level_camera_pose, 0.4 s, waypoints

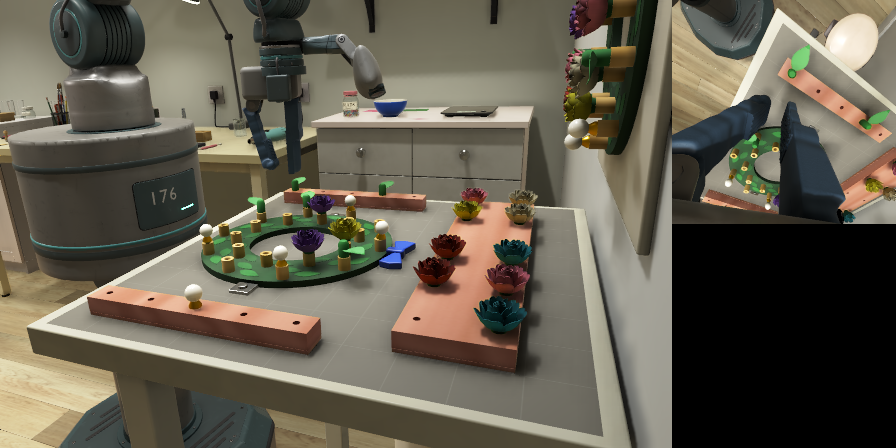R -80 152 779, 0 100 -1, 99 0 -10, 18. Camera 1024, -2 31 95, 100 5 0
R480538445500600499599500490018

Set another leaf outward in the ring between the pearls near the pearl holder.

R482541452500600500594500467018
